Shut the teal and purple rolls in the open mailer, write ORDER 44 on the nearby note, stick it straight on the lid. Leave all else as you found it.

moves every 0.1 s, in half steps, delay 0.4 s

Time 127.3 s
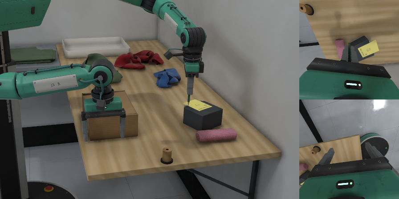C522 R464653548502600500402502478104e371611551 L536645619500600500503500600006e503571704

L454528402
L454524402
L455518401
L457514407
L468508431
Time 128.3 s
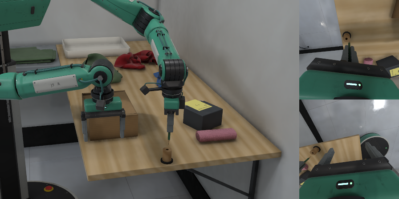C522 R464653548502600500402502478104e371611551 L517658573500600500503500600006e497584662

hold
hold
L497506499
L496516499
L496524499
L496528501
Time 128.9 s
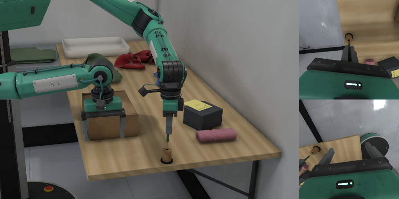C522 R464653548502600500402502478104e371611551 L516659572500600500503500600006e496584661

L496532501
L496534499
L496530499
L494526502500500500524
L494514502
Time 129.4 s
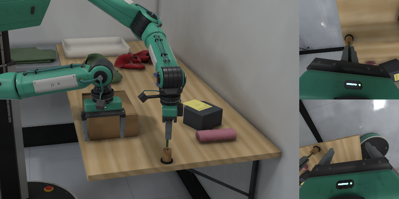C522 R464653548502600500402502478104e371611551 L516665572500600500503500600006e494587659

hold
hold
L498498501
hold
hold
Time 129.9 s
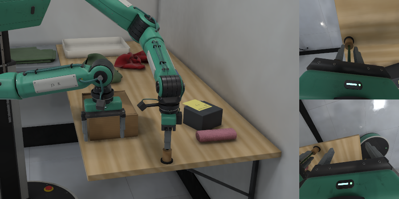C522 R464653548502600500402502478104e371611551 L515671571500600500503500600030e492589658

L497486499
L497470499e510484499
L498442501
L499422503
L498410501
L496416501
L497434499
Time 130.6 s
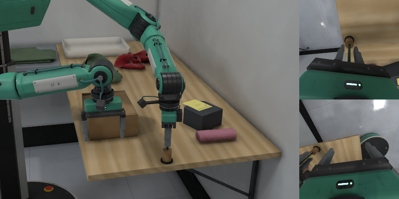C522 R464653548502600500402502478104e371611551 L515665571500600500503500600030e495587659

L497458499
L497478499
hold
hold
hold
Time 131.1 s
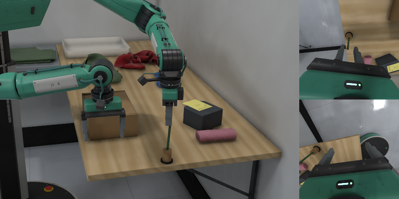C522 R464653548502600500402502478104e371611551 L516647571500600500503500600030e499580662

B499502503
B496508513
B491517528
B486525542
B481532554
B478538564
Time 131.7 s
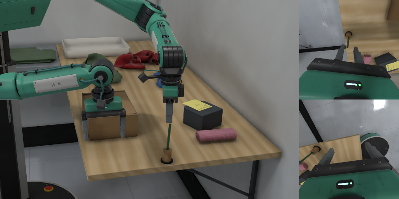C522 R465653549502600500403502478104e371611551 L516647573500600500502500600030e499580663

B475543571
B474544575
B473544576
B474543573
B476540567
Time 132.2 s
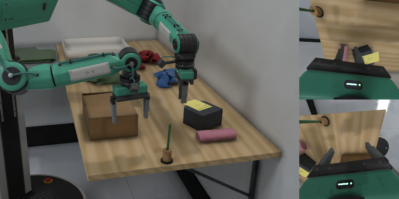C522 R489653595502600501409502458104e397611577 L534647629500600500481500598030e498580714

B480534559
B484528547
B489520534
B494511519
hold
